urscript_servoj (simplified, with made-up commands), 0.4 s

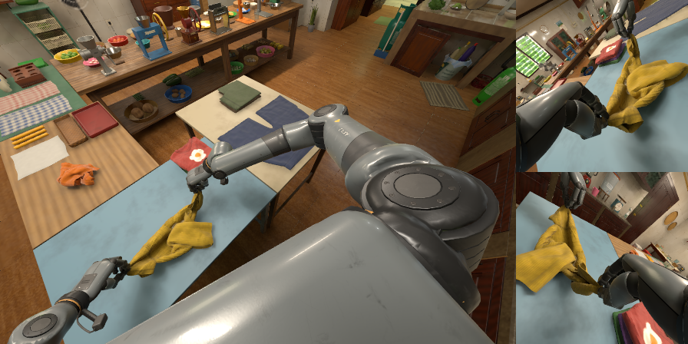R joints 59 41 -89 93 77 -21 -13, 528 28 148, 3 10 -99, 25 96 11, 0, tips 16 50 119, 25 59 125, 6 53 123, -13 51 121. L joints -36 79 -21 110 -59 -1 117, 349 343 143, 10 -5 -99, -93 34 -11, 0, tips 16 -45 121, 24 -54 124, 6 -57 124, -13 -51 121. Torso joints 815. Base. Camera 113 -32 797, 49 -25 -83, -46 -89 0
right: servoj([1.0384, 0.7086, -1.5618, 1.6185, 1.3393, -0.3663, -0.2280])
right: rq_move(255)
right: set_thumb([0.016, 0.050, 0.119])
right: set_index([0.025, 0.059, 0.125])
right: set_middle([0.006, 0.053, 0.123])
right: set_ring([-0.013, 0.051, 0.121])
left: servoj([-0.6247, 1.3795, -0.3647, 1.9158, -1.0277, -0.0155, 2.0432])
left: rq_move(255)
left: set_thumb([0.016, -0.045, 0.121])
left: set_index([0.024, -0.054, 0.124])
left: set_middle([0.006, -0.057, 0.124])
left: set_ring([-0.013, -0.051, 0.121])
set_torso([0.815])
set_base([0.000, 0.000, 0.0000])

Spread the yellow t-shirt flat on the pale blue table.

right: servoj([1.0314, 0.7764, -1.5084, 1.7085, 1.2426, -0.3727, -0.0984])
right: set_thumb([0.021, 0.069, 0.108])
right: set_index([0.023, 0.040, 0.116])
right: set_middle([0.006, 0.047, 0.120])
left: servoj([-0.7557, 1.2999, -0.1041, 1.9118, -1.0091, 0.1664, 1.9542])
left: set_thumb([0.021, -0.068, 0.109])
left: set_index([0.023, -0.037, 0.116])
left: set_middle([0.006, -0.048, 0.120])
set_base([0.000, 0.000, 0.0001])
